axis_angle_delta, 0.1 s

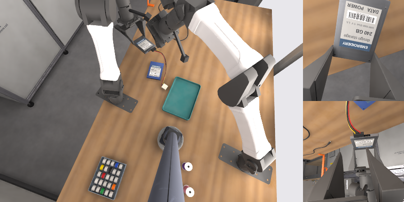R 328 206 143, 24 55 -80, -95 32 -7, 44. L 354 342 84, -10 -26 -96, -94 34 1, 69. Camera -109 27 621, 34 18 -92, 47 -88 0

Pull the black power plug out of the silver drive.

right position: 0.0 0.0 0.0; gripper: 4.4
left rotation: -0.09 -0.26 -0.96 0.1; gripper: 5.9
